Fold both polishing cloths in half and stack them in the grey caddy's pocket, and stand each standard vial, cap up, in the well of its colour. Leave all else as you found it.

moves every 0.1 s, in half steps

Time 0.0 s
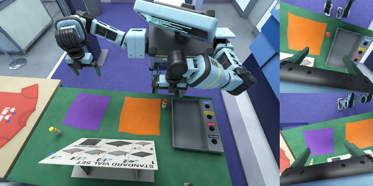C556 R425624366499600499600501491110e415592439 L530637336501600501600500492110e601611336

hold
B501499497
B503497489
B505494478
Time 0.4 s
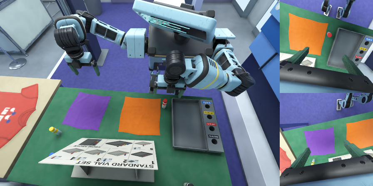C556 R422624368499600499599501489110e414592440 L527637336500600501599500490110e599611335

B508490467
B510487457
B512485448
B514483440
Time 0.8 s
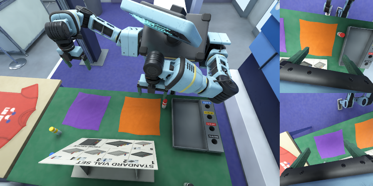C556 R407624383499600499597501475110e409592455 L506637337501600501597500476110e579611327

B515480433
B516478428
B516478425
B517478424
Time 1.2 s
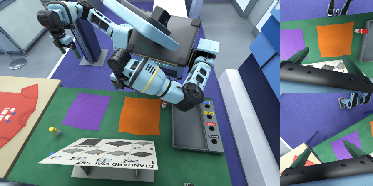C556 R387624412499600499589500454110e406592480 L473637344501600501589499455110e543611318

B517477423
B517477424
B516478427
B515480431
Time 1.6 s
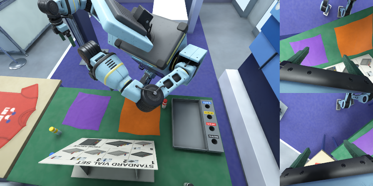C556 R373624445499600500576500435110e408592507 L442637359501600500576499435110e504611318

B514482437
B513484444
B511486453
B509489462
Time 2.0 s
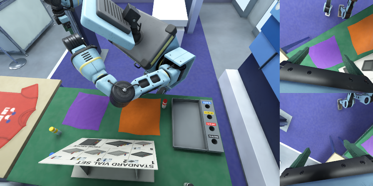C556 R369624469499600500564500423110e413592527 L423637374501600500565499424110e475611324

B506492473
B504495484
B502498494
hold
